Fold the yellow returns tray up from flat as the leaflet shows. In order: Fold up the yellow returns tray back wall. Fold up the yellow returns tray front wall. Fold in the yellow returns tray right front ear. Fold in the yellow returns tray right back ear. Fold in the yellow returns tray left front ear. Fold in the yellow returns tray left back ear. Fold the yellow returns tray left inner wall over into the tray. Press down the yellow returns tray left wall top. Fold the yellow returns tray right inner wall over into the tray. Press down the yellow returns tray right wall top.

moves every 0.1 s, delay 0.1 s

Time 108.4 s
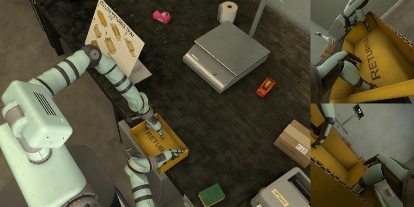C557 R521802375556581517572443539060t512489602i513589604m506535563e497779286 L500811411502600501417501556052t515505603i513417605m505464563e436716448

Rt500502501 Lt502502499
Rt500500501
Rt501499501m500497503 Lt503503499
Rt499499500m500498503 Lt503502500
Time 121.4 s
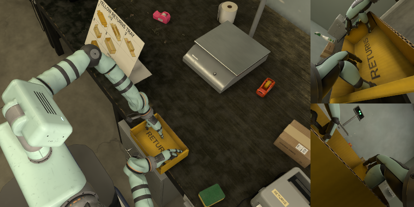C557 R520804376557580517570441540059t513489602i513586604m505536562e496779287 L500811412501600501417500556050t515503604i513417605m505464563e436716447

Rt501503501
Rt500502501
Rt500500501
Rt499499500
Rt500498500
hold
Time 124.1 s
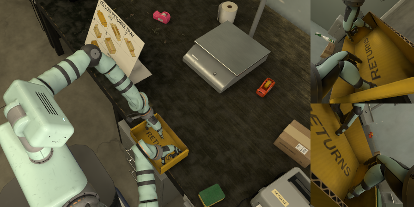C557 R520808377531592477580488559061t513489603i513590604m505537563e493780300 L500811412502600501417501556050t515504604i513419606m505464563e435716448

R505500494 Li500506501
R506499493
R507499492
R506500492500501500500t496500500i498499500 Li500506501
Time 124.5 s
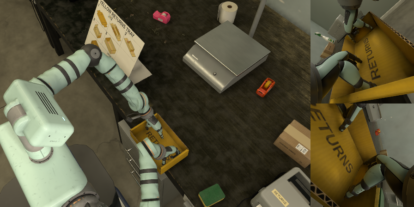C557 R520809375525593472580497560061t515489603i514590604m505537563e494780300 L500811412501600501417500556050t515503604i513418606m505464563e435715448

hold
R504500496t495500500 Li500506501
R503500498
R502500498t494500499
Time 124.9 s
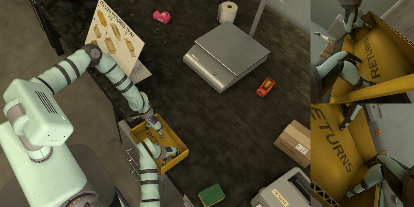C557 R520809375525592471580497560061t515490603i514590604m504537563e494780300 L500811412501600501417500556049t517502604i513417605m505464563e436715447

hold
Rt494500500m501500499
Rt494501500i498498501 Li500506501
Rt494501500
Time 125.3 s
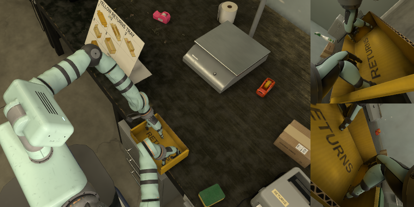C557 R520809375524593471580497560061t515489603i513590604m505537563e494780300 L500811412501600501417500556049t516502604i513418606m505464563e436715448

Rt493501499m501500500
hold
Ri498499500m501499500
Rt492501499 Li500507501
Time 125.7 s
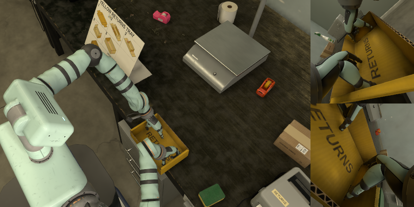C557 R520809375524593471580497560061t514489603i513588604m505537562e494780300 L500811412501600501417500556049t517502604i513417605m505464563e436715448

Rt493501500
hold
Rt492502499i499500500
Rt491502499i499501500
Li499508501
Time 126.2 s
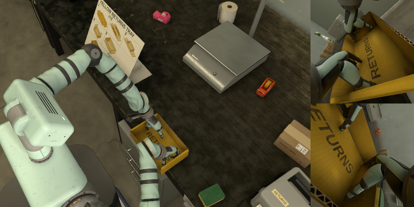C557 R520809375524593471580497560060t513489603i513588604m505536563e494780300 L500811412501600501417500556049t517502604i513417605m505464563e436715448

Rt493502499
Rt492502499i499501499 Li499509501
Rt493502499
Li500509502
Rt497502499i499502499m500500499
Rt496502499i499503499
Rt497502500
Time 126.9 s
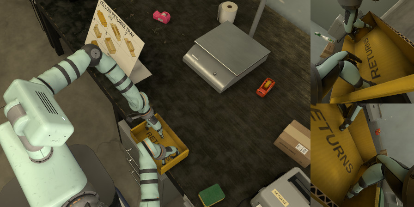C557 R520809375524593471580497559059t513490602i513587604m505536563e494780300 L500811412501600501417500556049t516503604i513418605m505464563e436715448

Rt496503500 Li500508501
Rt497504501i499502499
Rt496505501
Rt499504500
Rt496504500
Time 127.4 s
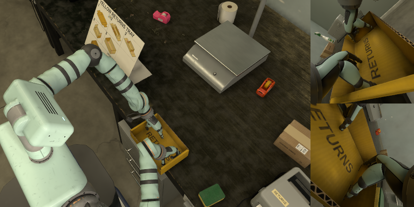C557 R520809375524593471580498560060t514491602i513589604m505537562e494780300 L500811412501600501417500556049t516503604i513418605m505464563e436715448

Rt497503500m501499499
Rt496503500
hold
Rt495503501
hold
R503500497t499502501
Rt496502500
Rt499501500
Rt496502499
Rt497501500
Rt496502500m501500500
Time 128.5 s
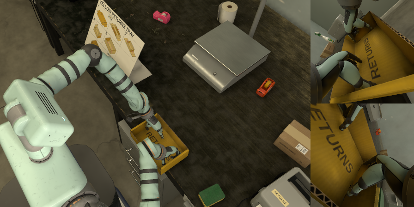C557 R520809375524593471580498560057t515493602i513589604m505536562e494780300 L500811412501600501417500556049t516503604i513418605m505464563e436715448

Rt495502500
Rt496502500
hold
Rt499501500
Rt496501500
hold
Rt497501500i499503499
Rt496501500
hold
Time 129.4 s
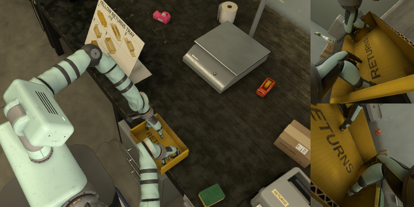C557 R520809375524593471580498560057t515493603i512590603m505537562e494780300 L500811412501600501417500556049t516503604i513418605m505464563e436715448

Rt497501500m500499500
Rt496501500i500501500
Rt499500499i500499500
R502497498503501496500t496501499
R500493500507501490500t495501499
R500489501511501486500m501500499
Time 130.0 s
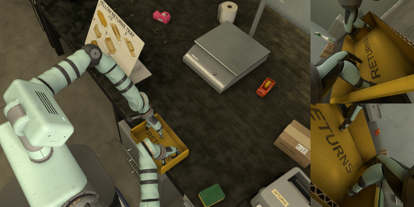C557 R520809375525593472580497560057t515493603i513589604m505536563e494780300 L500811412501600501417500556049t516503604i513418605m505464563e436715448

R501487501512501485500t499501500e505498489
R502488501512501486500t497501500m500501500e506497489
R502489501513501487500t498501500i500504498e505497489
R501490500515500490500t497501500i499505498e506497487
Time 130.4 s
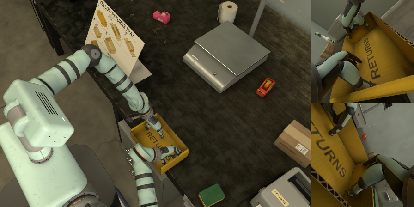C557 R521804376544589487577469555055t513493602i513586605m506536562e495780295 L500811411501600501417500556049t516503604i513418605m505464563e435716448

R501491499516498493500i499506498
R502493498516497495500
R502495498516495497500t501501500i500502499
R501499498513496499500t497501500i500498500
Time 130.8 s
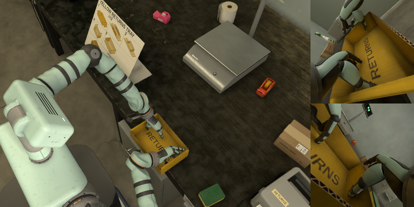C557 R522801376554584505573451548058t512493602i513590603m505537562e498778289 L500811411501600501417500556049t516503604i513418605m505464563e435716448

R501504499507501499500t497501500i500498501
R500507499502503499500t500501501 Li501508502
R499508500500501500500t497501500
R498509500t498501500
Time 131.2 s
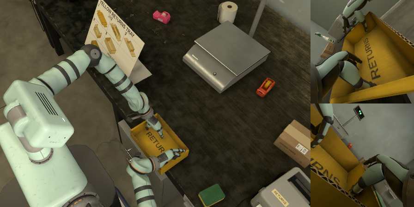C557 R523802376555581518571443541057t512494603i513590603m505537562e498778285 L500811411501600501417501556049t516503604i513418606m505464563e435716448

R497511499499501500500t499500500
R498512499t501499500e498502502 Li501507501
R498511500500501500500t498500499m500496501 Li501506501
R499510500t500497501m500495502
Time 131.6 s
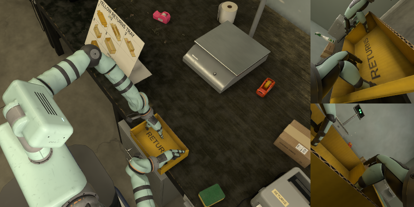C557 R522803375556581517572443540058t512494603i513589604m505541561e497778286 L500811411501600501417500556049t516503604i513418606m505464563e435716448

Rt500496500m500494502 Li502505501
Rt501496500m500493501
Rm500493501
Rm500492501 Li502505501
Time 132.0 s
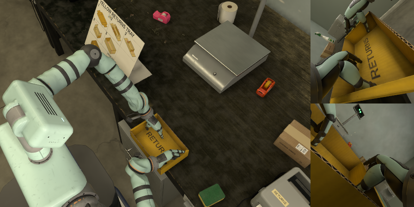C557 R522803375556581516572443540061t512490603i513589604m505540562e497779286 L500811412501600501417500556049t516503604i513418606m505464563e435716448

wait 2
Rm501493500
Rm501493501
Li501505501
Rm500493500
Rm500493500
hold
Rm501493499
Rm501492499
Rm501492498
hold
Rm500492497
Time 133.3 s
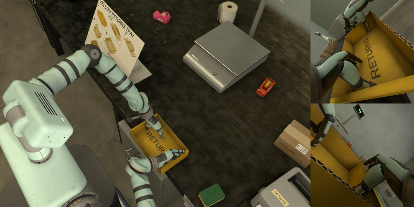C557 R522802376556581516572443540060t512490603i513589604m505536563e497779286 L500811412501600501417500556049t516503604i513418606m505464563e436716448

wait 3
Rm501493497 Li501506501
hold
hold
Rm501493496
hold
hold
Rm500493496 Li501507501
hold
hold
Li501508502
hold
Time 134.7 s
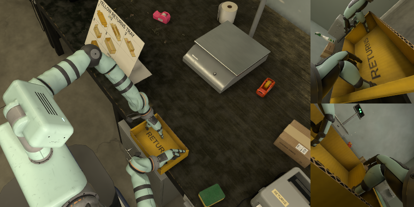C557 R522802376555582516572443540060t512490603i513589604m505536562e497778286 L500811412501600501417500556049t516503604i513418605m505464563e435716448

hold
Rm501494498
Rm500498501
Rt501500500i500498501m500499503
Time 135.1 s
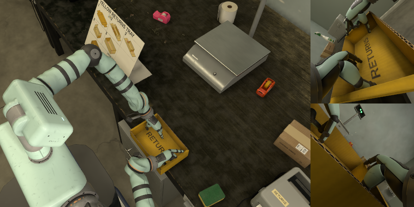C557 R521804376556582516572443540058t512490603i513591603m506530558e496779287 L500811412501600501417500556049t516502604i514418606m505464563e436715448

Rm500500504 Li500508501
Ri500497501m500502503
Rt501499500m500501504 Li500507501
Rm500503503
Rt502498499m499502504
Rm499503504
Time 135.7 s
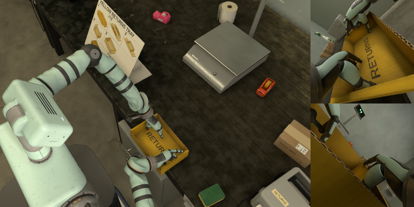C557 R521804376556581516572443540056t512491604i513589604m506531559e496779287 L500811412501600501417500556049t516502604i513417605m505464563e436715447

Rt502497499i499498501m499503504
Rt504496499m500504504 Li501508501
R505498500501496501500t503496499i499497501
R505487504501490501500t503495498m499504505
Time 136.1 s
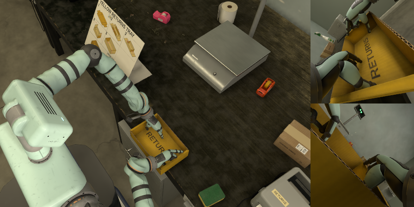C557 R520804376556581516572443540057t512492603i513589604m506533559e496779286 L500811412501600501417500556049t516502604i513417605m505464563e436715447

R503474506501486503500t500498499m499503504e527480491 Li501509502
R500464508501485506500t498501501i500501500m500501501e529475491 Li500508502
R499465506501486506500i500502499e525476491
R500470500500488505500m500500499e521478488
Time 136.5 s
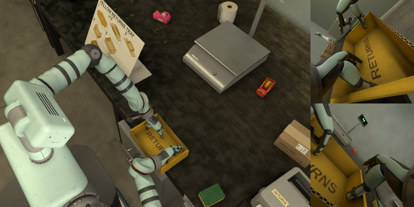C557 R521795378548584526566446552061t514488602i512587605m505537563e506772283 L500811412502600501417501556050t516504604i513419606m505464563e435716448

R501475496500490504500e518479486 Li500507501
R502476495500491503500e517477486
R502483497500494502500 Li501506501
R500492499500497501500
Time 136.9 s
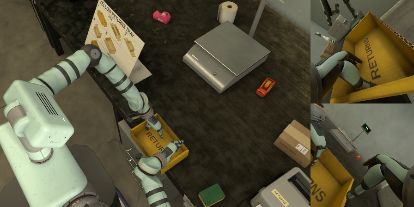C557 R521784377539586533561450561059t513489603i513585605m505537563e514762277 L500811411501600501417501556049t516504604i513419606m505464563e435716448

hold
Li501505501
R500500502
hold
Li500504501
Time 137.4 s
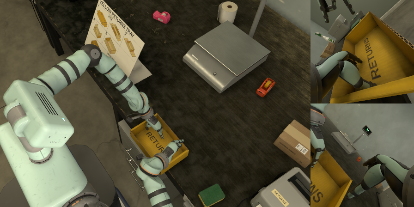C557 R522781377536587534559450564059t513489603i513585605m505537563e516760276 L500811412501600501417501556049t516503604i513419606m505464563e435716448

hold
Li500504500
hold
Li501503500
hold
Li501504501
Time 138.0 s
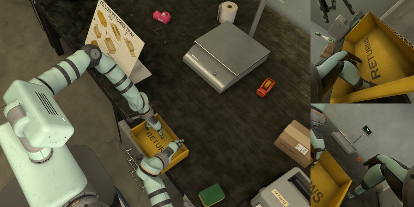C557 R522781377536587534559450564059t513489603i513585605m505537563e516760276 L500811412501600501417500556050t516503604i513418605m505464563e435716448

Li500505501
Li500506502
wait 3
Li501505500
Li501504500
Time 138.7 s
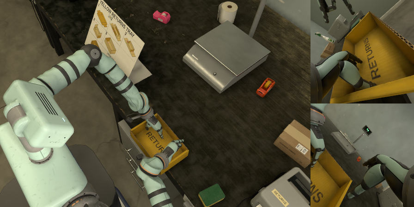C557 R522781377536587534559450564059t513489603i513585605m505537563e516760276 L500811412501600501417501556049t516503604i513419606m505464563e435716448

Li501503500
hold
Li500504501
Li500505501
hold
Li501506501
hold
hold
Li501507502
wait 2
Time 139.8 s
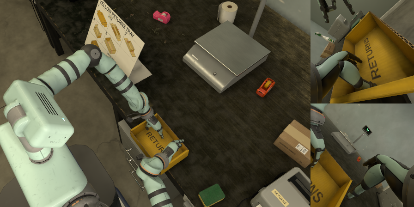C557 R522781377536587534559450564059t513489603i513585605m505537563e516760276 L500811412501600501417501556050t516503604i513418605m505464563e435716448

Li500507501
hold
Li500506501
hold
hold
Li501505501
hold
hold
Li501504501
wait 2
Li500503500
hold
Li500502500
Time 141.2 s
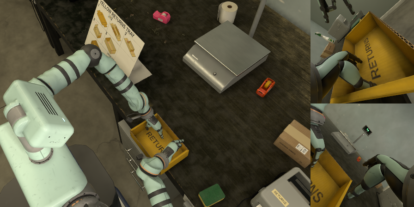C557 R522781377536587534559450564059t513489603i513585605m505537563e516760276 L500811412501600501417501556049t516503604i513418606m505464563e435716448

hold
hold
Li501503501
hold
Li501504501
hold
Li500504501
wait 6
Li501503500
hold
hold
hold
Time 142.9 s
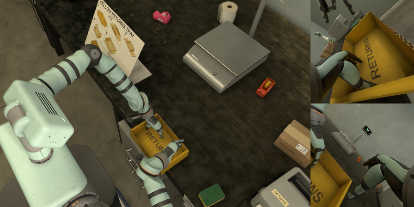C557 R522781377536587534559450564059t513489603i513585605m505537563e516760276 L500811412501600501417500556050t516503604i513418605m505464563e435716448

Li501504501
Li500505501
Li500506502
R500498499499499501500 L498509497
R501495492499495502500 L507502487e514498489
R503492486499491503500 L514497485499498500500e513500489
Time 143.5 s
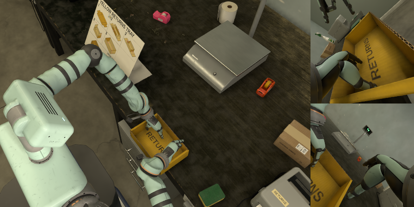C557 R522781376535587534558451565059t513489603i513585605m505537563e516759276 L500811411502600500417501556049t516505603i512422606m505464563e436715447

R505491481499490504500 L517496498498494498500t497503501i502499500e501509498
R504490478500490505500 L519496514498493496500t496504500i501496499e487521508
R502489479500490505500 L522497521t496504500i500490498e484535507
R502490481499490504500 L526497523500499499500i500489497e490539500
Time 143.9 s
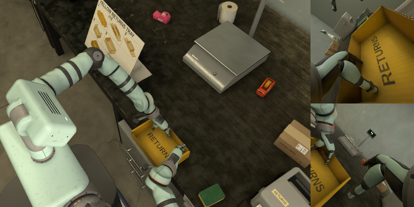C557 R524778368524590538551455574059t513489603i512585605m505537563e520746264 L510810412505600498413505550053t514509604i513422607m505464563e436719447

R502490482498490504500 L526498522
R503491481499490504500 L522496518i500497499
R503492483499490504500 L510481508t500501500
R502493486499491504500 L496466500500499499500
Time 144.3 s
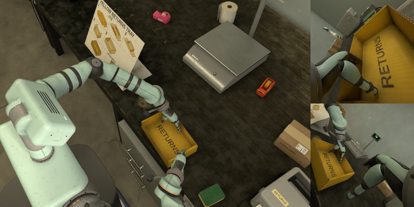C557 R525774360513591539541459582059t513489603i512585605m505537563e520730253 L520808421505600498413505550058t513510603i513414605m505464563e435732445

R500495492 L488457498498497497500
L484455498497496496500e484461517
L478458501496496495500e480460516
L470463503495496495500
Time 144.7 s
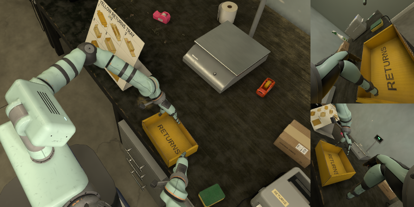C557 R525772357508592539537461584059t513489603i512585605m505537563e519722249 L515790420510599496412511546060t513511603i513412604m505464563e430717451

L462470505495495495500
L456477506495495495500e457476517
L452482505495496495500
L449487505495496496500
